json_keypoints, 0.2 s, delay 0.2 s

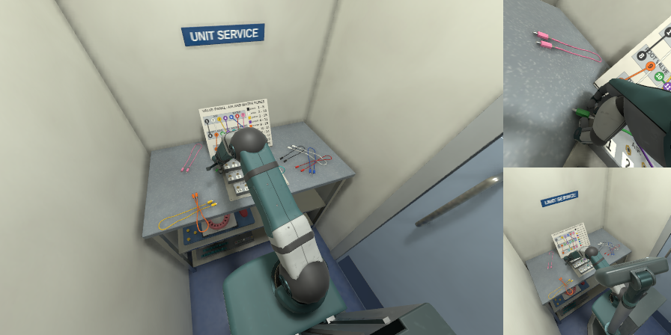R 711 117 4, 0 0 -100, 99 15 0, 13, tips 17 28 106, 17 67 108, 6 44 74. Base. Head -19 47. Camera 16 147 740, 65 -22 -73, -32 -95 0
{"arm": {"points": [711.5, 116.5, 123.5, 695.2, 114.5, 3.6, 727.6, 119.3, 3.5], "thumb": [17.1, 27.5, 106.1], "index": [17.4, 66.7, 107.5], "middle": [6.0, 43.9, 73.8]}, "base": [0.0, 0.0, 0.000], "head": [-0.327, 0.820]}

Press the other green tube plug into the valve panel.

{"arm": {"points": [711.1, 116.7, 119.4, 696.0, 114.8, -0.6, 726.9, 119.4, -0.5], "thumb": [17.0, 29.1, 106.2], "index": [17.4, 64.3, 107.2], "middle": [6.0, 42.9, 73.6]}, "base": [0.1, 0.0, 0.000]}
